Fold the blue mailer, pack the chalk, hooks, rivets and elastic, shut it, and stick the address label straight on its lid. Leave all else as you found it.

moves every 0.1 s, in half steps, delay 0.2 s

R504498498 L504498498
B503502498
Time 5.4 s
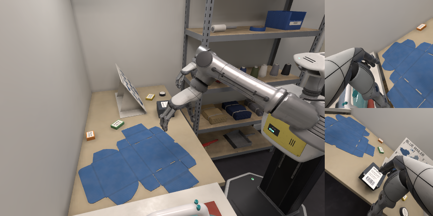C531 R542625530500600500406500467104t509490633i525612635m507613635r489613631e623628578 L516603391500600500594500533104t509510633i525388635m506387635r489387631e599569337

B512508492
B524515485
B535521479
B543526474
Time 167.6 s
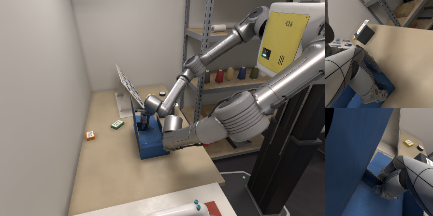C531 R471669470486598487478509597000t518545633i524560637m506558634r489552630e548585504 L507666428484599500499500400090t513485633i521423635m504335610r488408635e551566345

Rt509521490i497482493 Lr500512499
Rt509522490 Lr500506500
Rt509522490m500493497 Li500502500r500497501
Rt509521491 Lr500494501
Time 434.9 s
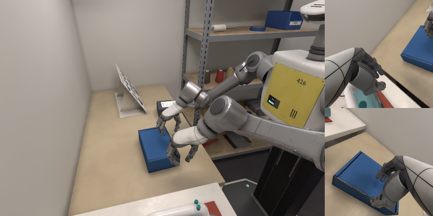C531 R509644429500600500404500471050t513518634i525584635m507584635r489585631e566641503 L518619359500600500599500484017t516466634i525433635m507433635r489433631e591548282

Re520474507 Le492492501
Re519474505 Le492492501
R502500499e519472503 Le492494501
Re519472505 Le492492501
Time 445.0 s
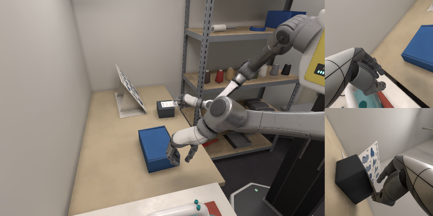C531 R527656523441550563430429490015t515529634i517573635m507547580r489544571e639598524 L517619359500600500599500485017t516466634i525433635m507433635r489433631e607540299

hold
R503498497
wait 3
R498500505t500502500i499499500
R495502509t501504500i500497500
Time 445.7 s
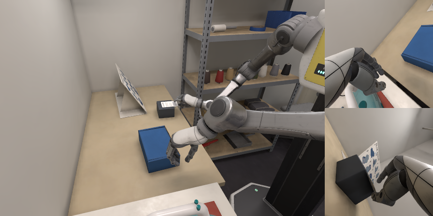C531 R527656523441550563430429490015t515529634i517573635m507547580r489544571e639598524 L517619359500600500599500485017t516466634i525433635m507433635r489433631e607540299

R498500505i500496500
R501498502t500503500i500496500
Rt500503500i500496500
Ri500496500
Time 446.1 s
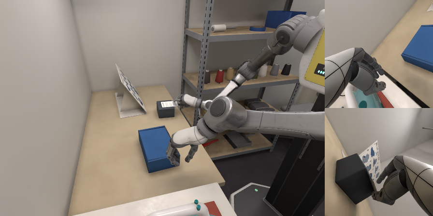C531 R526657524441550563430429490010t516532634i516570635m507547580r489544571e638598524 L517619359500600500599500485017t516466634i525433635m507433635r489433631e607540299

Rt500503500i500496500
Rt500503500i500496500
Rt500503500i500496500
Rt501503500i501496500
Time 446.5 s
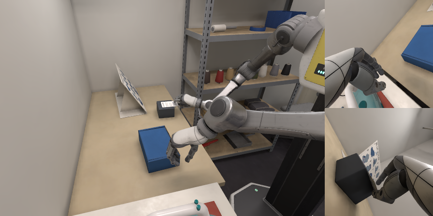C531 R526657524441550563430429490005t516535634i517565635m507547580r489544571e638598524 L517619359500600500599500485017t516466634i525433635m507433635r489433631e607540299

Rt501503500i501495500
Rt500503500i500495500
Rt500503500
R502496499t500507498i501493497
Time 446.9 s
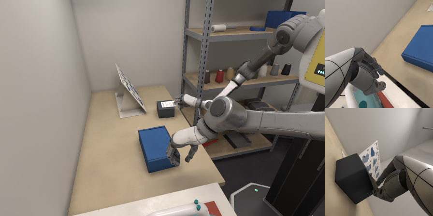C531 R526657524441550563430429490000t517539634i518561636m507547580r489544571e638598524 L517619359500600500599500485017t516466634i525433635m507433635r489433631e607540299

R496482500t502519492i504481491m500500497r500500497
R488466498t503529487i506472485
R482460494t503530485i504471483m500500496r500500497
R482460494t503530485i503468481m500500497r500500497
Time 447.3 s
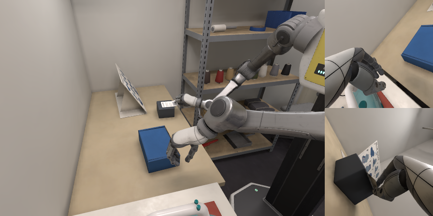C531 R525655524441550564430429490000t517541634i520557635m507547579r489544571e638597524 L517619359500600500599500485017t516466634i525433635m507433635r489433631e607540299

R482456494t504532482i507466478m500500497r500500497
R482456494t504532482m500500497r500500497
R481458495t503529484i506469481m500500497r500501497
R481460497t502522490i505476487m500500497r500501497e482488509
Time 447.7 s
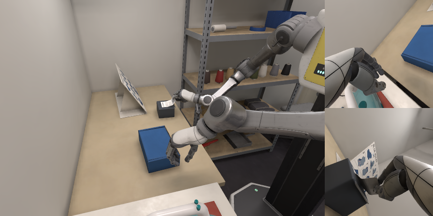C531 R521647524441550563430430490000t518545632i519555634m507547574r489544566e637595526 L517619359500600500599500485017t516466634i525433635m507433635r489433631e607540299

R481460497t501514494i503483492m500500497r500501497
R481460497t500511496i502486494m500500497r500501497
R481458495t500512496m500501497
R481456491t501512496r500501499
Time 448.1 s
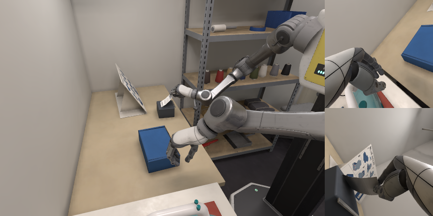C531 R516638523441550563430430490000t518545632i518555634m507547571r489545562e635592528 L517619359500600500599500485017t516466634i525433635m507433635r489433631e607540299

R480442472t501513495m500501499r500501499
R479432454t501513495e476498499
R488454466t501513495
R499482487t501513495
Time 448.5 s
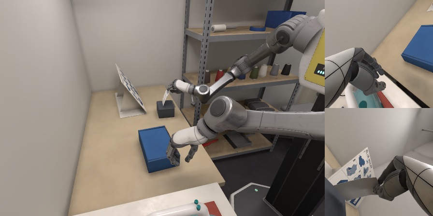C531 R512630521441550563430430490000t518544633i518555634m507548568r489546560e632591529 L517619359500600500599500485017t516466634i525433635m507433635r489433631e607540299

Rt501513495
Rt501513495
Rt501513495
Rt500513495
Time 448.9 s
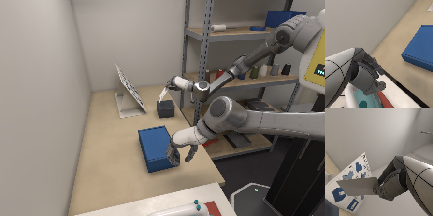C531 R509622515441550563430429490000t518544633i518555634m507548568r489546560e630591529 L517619359500600500599500485017t516466634i525433635m507433635r489433631e607540299

R498498479500498500500t500513495
R490498444500496500500t500513495
R486498419500496500500t500513495
R486498413500496500500t500513495
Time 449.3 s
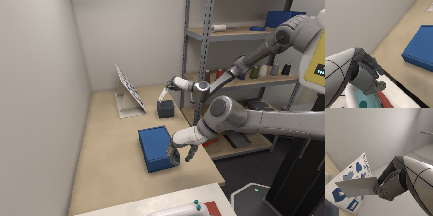C531 R509623514441550563430429490000t518544633i518555634m507548568r489546560e630591528 L517619359500600500599500485017t516466634i525433635m507433635r489433631e607540299

R485496415500496500500t500513495e464532459
R485496415501494502500t500513495e462530459
R485498415501494502500t500513495e462530455
R487498415500494500500t500513495e463530452
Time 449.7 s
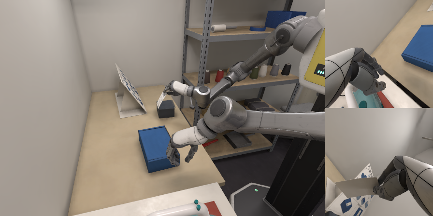C531 R505623496439550561430430488000t518544633i518555634m507548568r489546560e623599520 L517619359500600500599500485017t516466634i525433635m507433635r489433631e607540299

R487498415t500513495e464528450
R487498415500496500500t500513495
R485498415500494500500t500513495
R485498415500494500500t500513495
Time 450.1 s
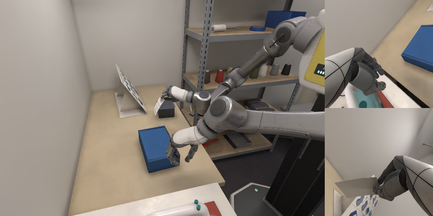C531 R501623477436549559431429485000t518544633i518555634m507548568r489546560e616606510 L517619359500600500599500485017t516466634i525433635m507433635r489433631e607540299

R485498415500494500500t500513495
R487498415500494500500t500513495
R487498415500494500500t500513495
R487498415500494500500t500513495e461512441
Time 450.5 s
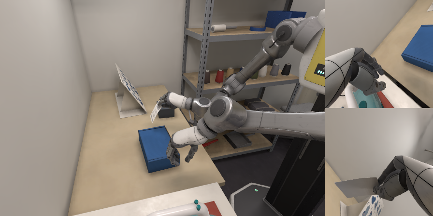C531 R497623458434549557432429482000t518544633i518555634m507548568r489546560e609611497 L517619359500600500599500485017t516466634i525433635m507433635r489433631e607540299

R485498415500494500500t500513495e461508441
R485500415t500515494i503484493r500500501e465506436
R486508419498494501500t500514494i503485493
R488518429t500515494i503484492
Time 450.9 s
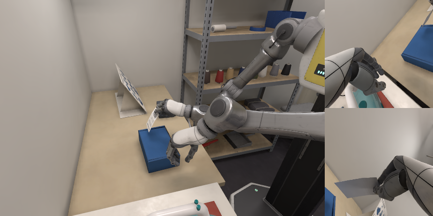C531 R493623439432549555432429479000t518544633i518555634m507548568r489546560e601614484 L517619359500600500599500485017t516466634i525433635m507433635r489433631e607540299

R494518453500496500500t500519492i503480490
R500508478t501522490i502476487
Rt501521490i502477488r500500499
R504498500t500513495i502485493m500501499r500501499
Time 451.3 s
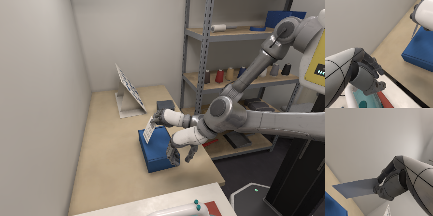C531 R490627424430549553433429477000t518545632i520555634m507548568r489546560e596615472 L517619359500600500599500485017t516466634i525433635m507433635r489433631e607540299

Rt500512495i502486493
Rt500512495
Rt500512495
R504502500500504500500t500512495m500500501
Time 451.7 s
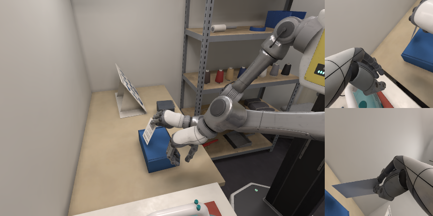C531 R490627424430549552433429477000t518545632i522555634m507549567r489547560e596616472 L517619360500600500599500485017t516466634i525433635m507433635r489433631e607540299

R504508500498506501500t501512496i500486494r500499501
R504510500497508499500t501512496
R504508500499508498500t501512495
R506508500500508500500t501512495
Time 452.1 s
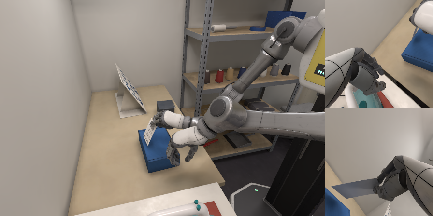C531 R490628424431549554433429478000t518544632i521555634m507549567r489547559e597616471 L517619359500600500599500485017t516466634i525433635m507433635r489433631e607540299

R506508500498508501500t501512495
Rt502513495i500485493
hold
hold
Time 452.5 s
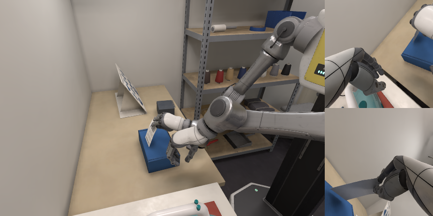C531 R491631424435550557431429483000t518545632i521555635m507549568r489546560e597617467 L517619359500600500599500485017t516466634i525433635m507433635r489433631e607540299

hold
R500494500497504499500t502511496i497487494
R498488501496506500500t502508498i497490496
R498486501495508498500t502506498i498492497
